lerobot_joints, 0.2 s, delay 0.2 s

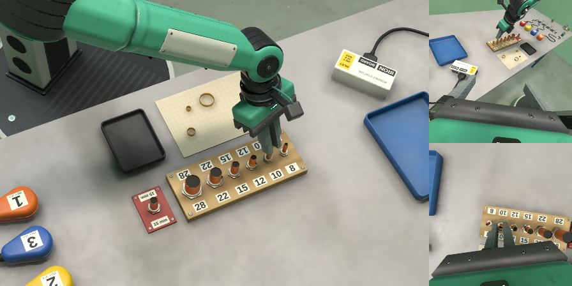R joints -64 145 42 95 -91 50 75, 691 -279 76, 33 -10 -94, -28 -96 0, 12. L joints 48 30 -25 108 -94 87 -23, 585 99 217, 12 -78 -61, -98 -20 5, 110. Torso joints 617. Camera 859 -941 1190, -20 47 -86, 87 49 7
{"right_j1.pos": -63.7, "right_j2.pos": 144.9, "right_j3.pos": 42.1, "right_j4.pos": 95.1, "right_j5.pos": -91.5, "right_j6.pos": 50.4, "right_j7.pos": 74.5, "right_grip.pos": 10, "left_j1.pos": 47.6, "left_j2.pos": 29.9, "left_j3.pos": -25.4, "left_j4.pos": 108.1, "left_j5.pos": -93.9, "left_j6.pos": 87.2, "left_j7.pos": -22.8, "left_grip.pos": 100, "t1.pos": 617.3}

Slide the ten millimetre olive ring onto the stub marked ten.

{"right_j1.pos": -62.9, "right_j2.pos": 144.7, "right_j3.pos": 42.3, "right_j4.pos": 95.2, "right_j5.pos": -90.8, "right_j6.pos": 51.1, "right_j7.pos": 73.9, "right_grip.pos": 2, "left_j1.pos": 47.6, "left_j2.pos": 29.8, "left_j3.pos": -25.3, "left_j4.pos": 108.0, "left_j5.pos": -94.0, "left_j6.pos": 87.4, "left_j7.pos": -22.9, "left_grip.pos": 100, "t1.pos": 609.0}
